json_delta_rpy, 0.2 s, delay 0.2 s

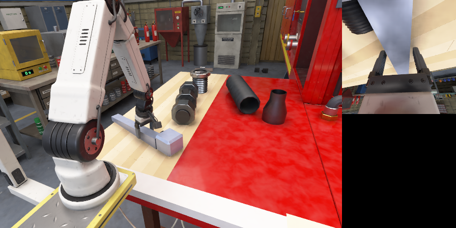R 474 76 33, 5 12 -99, -93 38 0, 60. Camera -117 -335 490, 80 38 -47, 41 -91 -6

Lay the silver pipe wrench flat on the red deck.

{"arm": {"position": {"x": 2.9, "y": 7.5, "z": 7.3}, "rotation": {"roll": -2.9, "pitch": 1.5, "yaw": 0.1}, "grip": 1.00}}
